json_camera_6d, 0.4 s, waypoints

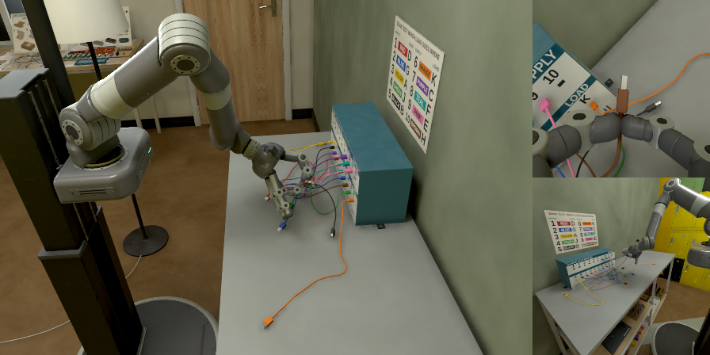R 117 17 1256, 85 53 5, -50 83 -26, 0, tips 0 -12 158, 30 111 168, 0 8 161, -30 110 168. Base. Camera 893, -5 -83 -55
{"arm": {"position": [0.117, 0.017, 1.256], "rotation": [0.178, -0.195, -0.965, -0.501, 0.826, -0.259], "gripper": 0.000, "thumb": [0.000, -0.012, 0.158], "index": [0.030, 0.111, 0.168], "middle": [0.000, 0.008, 0.161], "ring": [-0.030, 0.110, 0.168]}, "base": [0.000, 0.000, 0.000]}

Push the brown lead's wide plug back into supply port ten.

{"arm": {"position": [0.124, -0.003, 1.256], "rotation": [0.373, -0.312, -0.874, -0.284, 0.858, -0.428], "gripper": 0.000, "thumb": [0.000, -0.005, 0.154], "index": [0.030, 0.110, 0.167], "middle": [0.000, -0.003, 0.154], "ring": [-0.030, 0.110, 0.168]}, "base": [0.000, 0.000, 0.000]}
